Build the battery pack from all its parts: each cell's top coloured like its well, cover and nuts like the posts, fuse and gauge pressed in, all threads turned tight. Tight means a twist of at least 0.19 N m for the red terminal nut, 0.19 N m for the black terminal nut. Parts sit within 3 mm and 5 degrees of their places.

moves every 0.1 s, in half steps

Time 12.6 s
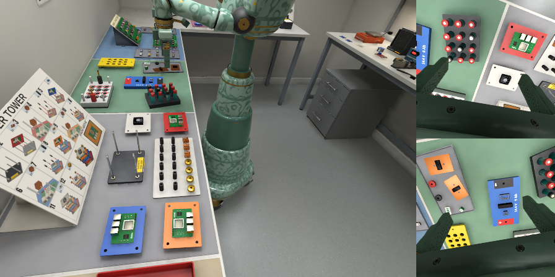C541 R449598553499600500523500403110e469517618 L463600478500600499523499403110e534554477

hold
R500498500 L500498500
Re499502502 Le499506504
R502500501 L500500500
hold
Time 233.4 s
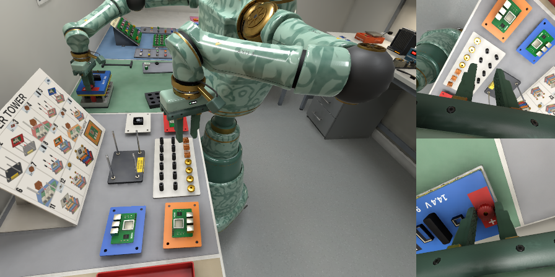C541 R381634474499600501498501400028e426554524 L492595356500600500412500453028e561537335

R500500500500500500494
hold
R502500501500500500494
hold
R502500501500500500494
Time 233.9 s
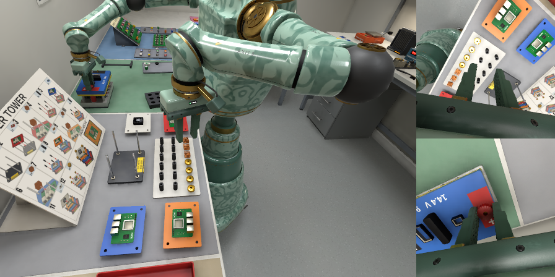C541 R381634474499600501498501400022e426554524 L492595356500600500412500453028e561537335

hold
R502500501500524500500
R502500501500566500500e501512503
R502500501500596500500
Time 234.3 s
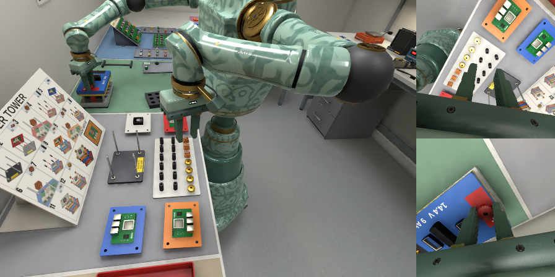C541 R381634474499600501468501405022e426554525 L492595356500600500412500453028e561537335

R502500501500608500500
R500500500500608500500
R500500500499608502500
R500500500499608502500
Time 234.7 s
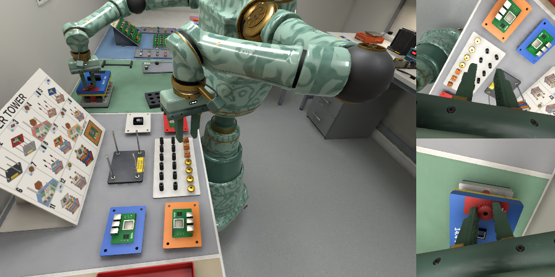C541 R381634474500600501410500455022e427556525 L492595356500600500412500453028e561537335

R500500500499608502500
R500500500499608502500
R500500500501608503500
R500500500501608503500
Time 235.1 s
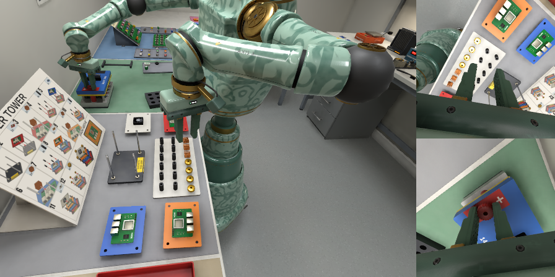C541 R381634474500600501405500532022e427558525 L492595356500600500412500453028e562537335

R500500500499606502500
R500500500499606502500
R500498500499608502500
R500498500501608503500
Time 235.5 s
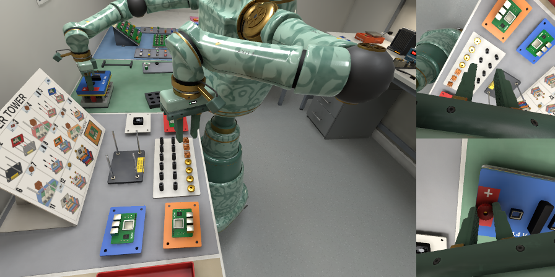C541 R381634474500600500455500589022e427560526 L492595356500600500412500453028e562537335

R500498500501608503500
R500498500501608503500e504518501
R500498500500608500500
R500498500500608500500
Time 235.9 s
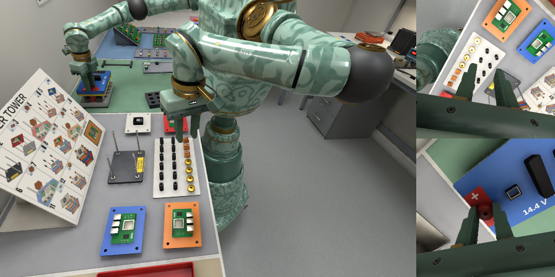C541 R381634473500600501532500595022e428563526 L492595356500600500412500453028e562537335

R500498500499608502500
R500498500499608502500
R500498500500608500500
R499498502500608500500
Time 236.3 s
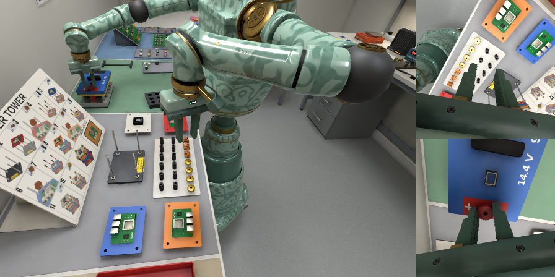C541 R381634473500600500590500544022e429566526 L492595356500600500412500453028e562537335

R499498502502606501500
R499498502502606501500
R499498502501608503500
R500498500499610502500
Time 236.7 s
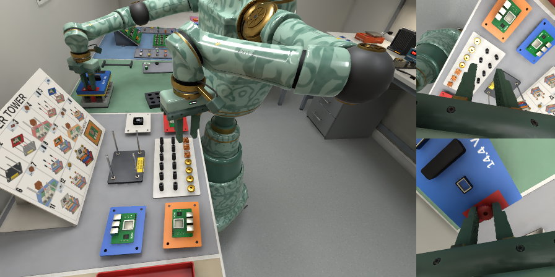C541 R381634473500600501595500468022e429568526 L492595356500600500412500453028e562537335

R502498501499608502500
R502498501499584502500
R502498501500542500500
R502498501500512500500
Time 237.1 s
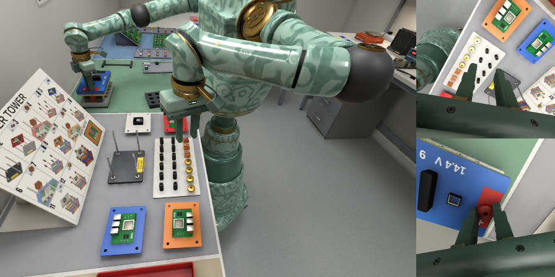C541 R381634473500600500569501428022e430570526 L492595356500600500412500453028e561537335

hold
hold
R502498501500498500512
hold
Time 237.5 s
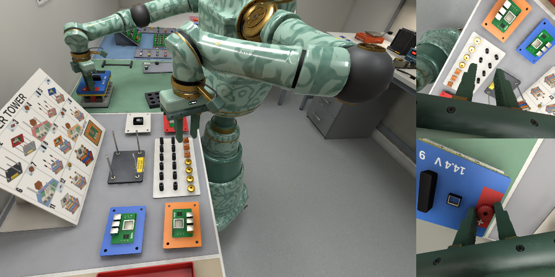C541 R381634473500600500569501428034e430570526 L492595356500600500412500453028e561537335

hold
hold
R499500502500478500500
R499500502500436500500
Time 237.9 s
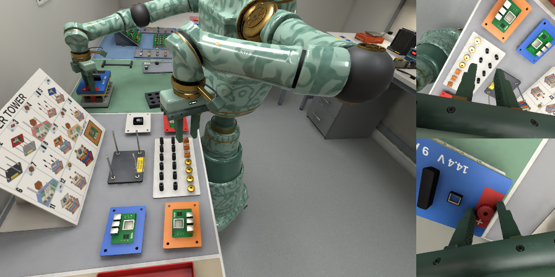C541 R381634474500600500578501437034e430570526 L492595356500600500412500453028e561537335

R500500500500404500500
R500498500500394500500
R500498500500394500500
R502498501501392498500
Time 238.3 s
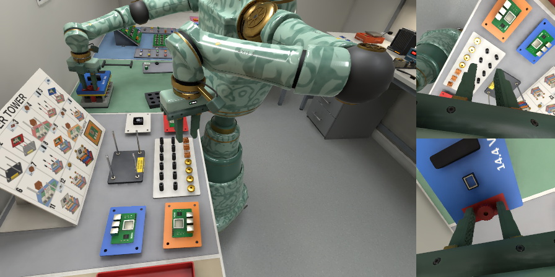C541 R381634473499600501600501508034e429567527 L492595356500600500412500453028e561537335

R502498501501392498500
R500500500500392500500
R500500500500392500500
R500498500500392500500
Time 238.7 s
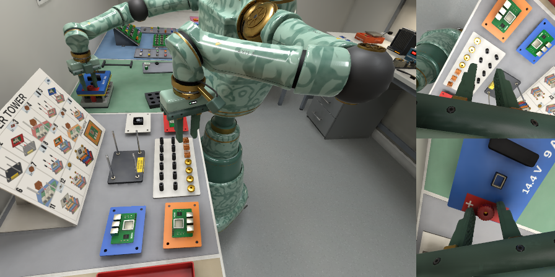C541 R381634474499600501564500576034e428564526 L492595356500600500412500453028e561537335

R500498500501392498500
R500498500501392498500
R502500501499392497500
R502498501498392499500
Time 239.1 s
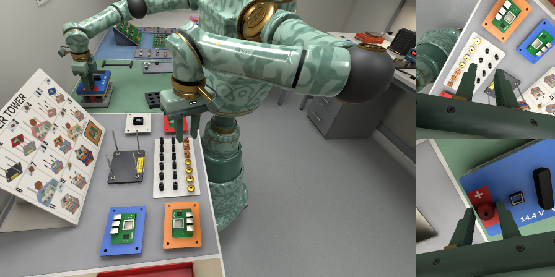C541 R381634473500600501491499600034e427561526 L492595356500600500412500453028e561537335

R501498503500394500500
R500500500500394500500
R500500500501392498500e499496496
R500498500499392497500
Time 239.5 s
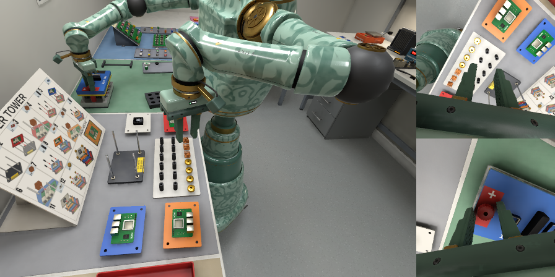C541 R381634473500600501423499564034e427559526 L492595356500600500412500453028e562537335

R500498500498392499500
R500498500500392500500
R502500501500392500500
R500500500500392500500
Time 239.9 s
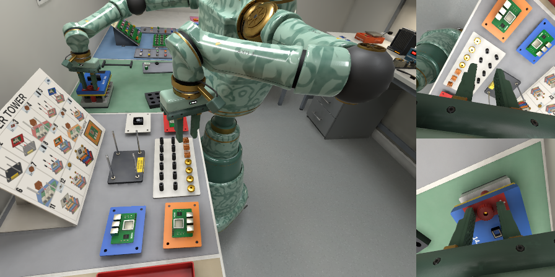C541 R381634473499600501400499491034e427557525 L492595356500600500412500453028e561537335

R499500502501392498500
R502498501501392498500
R502498501500416500500
R500498500500458500500
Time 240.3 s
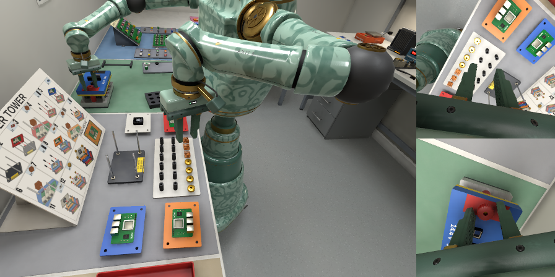C541 R381634474499600501427500432034e426556525 L492595356500600500412500453028e561537335

hold
hold
R502500501
R502500501500500500494
hold
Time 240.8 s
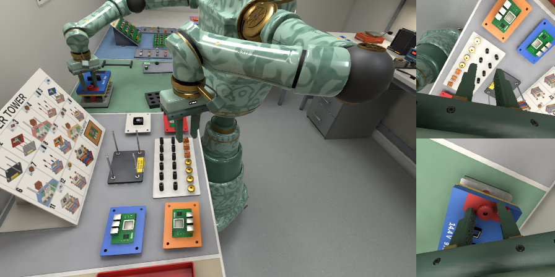C541 R381634474499600501428500430033e426556525 L492595356500600500412500453028e561537335

hold
R500498500500500500494
hold
R500498500498500499494
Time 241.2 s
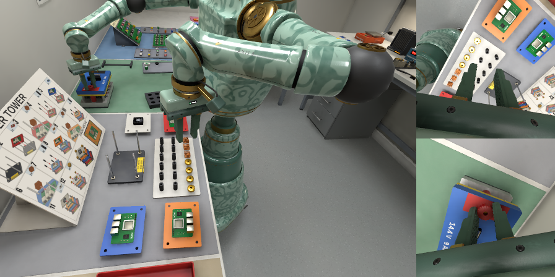C541 R381634474499600501428500430023e426556525 L492595356500600500412500453028e561537335

hold
R500498500500502500494
R500498500500526500500
R500498500500568500500
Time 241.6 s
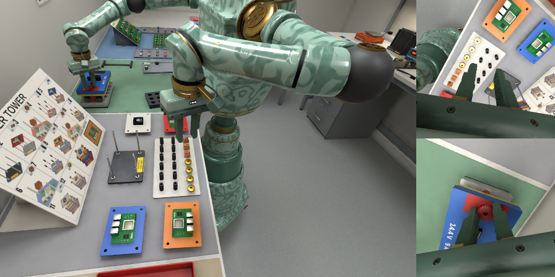C541 R381634474500600500423500436022e426556525 L492595356500600500412500453028e561537335

R500498500500600500500
R500498500501610503500
R500498500501612503500
R500498500499614502500
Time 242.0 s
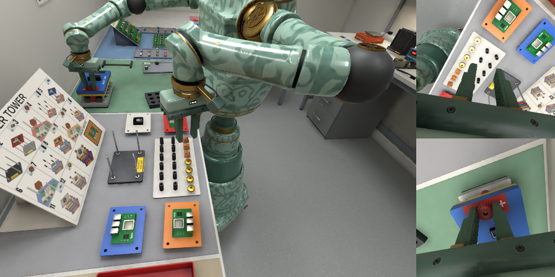C541 R381634474500600501400500506022e427557525 L492595356500600500412500453028e562537335

R500498500499614502500
R500498500499612502500e501516503
R500498500499614502500
R500498500501614503500
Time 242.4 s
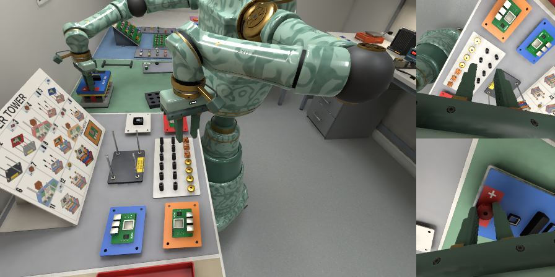C541 R381634474500600500437500578022e427560526 L492595356500600500412500453028e562537335

R500498500501612503500
R500498500501612503500
R500498500499612502500
R500498500500614500500
